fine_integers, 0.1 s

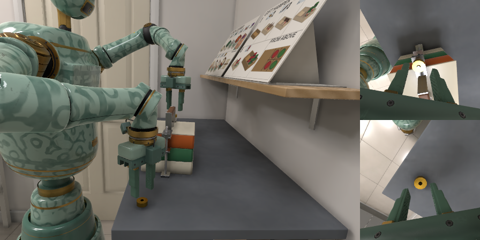R 363 -310 51, 0 0 -100, 64 77 0, 39. L 448 55 192, 0 -1 -100, 84 -55 0, 41. Base. Camera 415 -803 335, 6 97 -22, 100 -6 4
36253,-31033,5136,-10618,-29546,35,3924,44752,5482,19204,27598,14886,-64,4084,0,0,0

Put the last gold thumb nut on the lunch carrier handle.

36276,-31104,4304,-10662,-29577,-7,3924,44744,5503,19213,27607,14861,-68,4084,3,-13,0
